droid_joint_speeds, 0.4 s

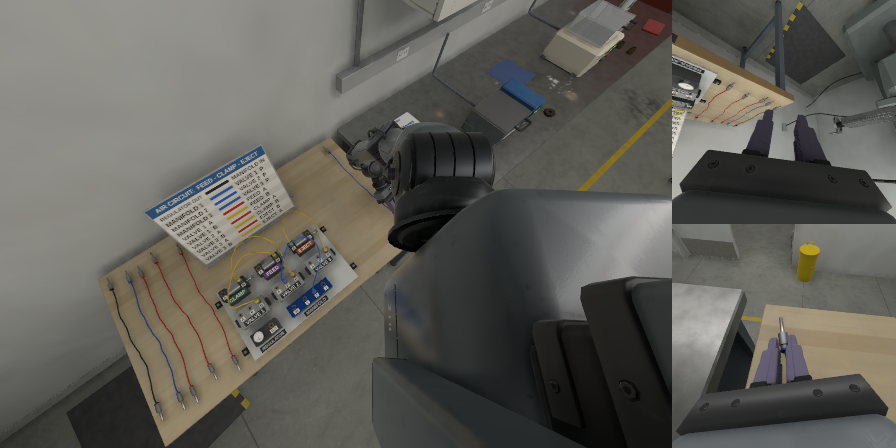R joints -3 51 -48 28 -84 14 70, -68 -507 63, -57 55 -61, 58 80 17, 12. L joints -48 27 -8 130 10 -38 7, 301 277 215, 68 -1 -73, 19 97 16, 31. Torso joints 737. Base. Head -87 67. Camera 163 -58 966, 2 -39 -92, -100 -5 0

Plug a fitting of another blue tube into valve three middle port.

[-0.29, 0.23, 0.28, 0.68, 0.05, -0.05, 0.01, 0.99, 0.00, 0.00, 0.00, 0.00, 0.00, 0.00, 0.00, 0.67, 0.000, 0.000, 0.000, 0.000, 0.00, 0.00]
